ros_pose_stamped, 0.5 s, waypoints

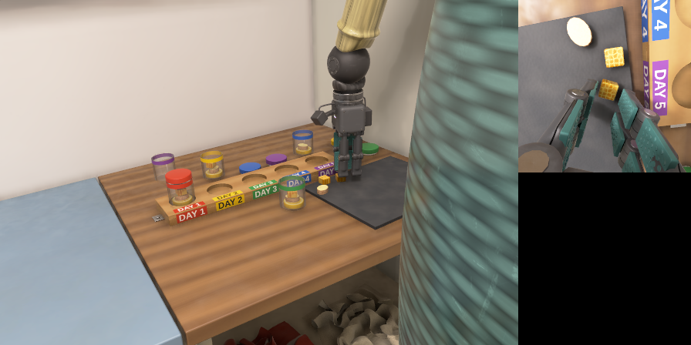R 653 -381 44, 1 0 -100, 84 -54 1, 28. Base. Camera 16 326 447, 74 -54 -40, -61 -79 -8
pose: {position: {x: 0.6531, y: -0.3805, z: 0.0442}, orientation: {x: 0.878, y: 0.479, z: 0.004, w: 0.001}}
gripper: {position: 0.0282}
base: {forward: 0.0000, left: 0.0000, turn_left: 0.000}

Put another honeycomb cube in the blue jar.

pose: {position: {x: 0.6541, y: -0.3807, z: 0.0278}, orientation: {x: 0.878, y: 0.479, z: 0.004, w: 0.002}}
base: {forward: 0.0001, left: 0.0000, turn_left: 0.000}
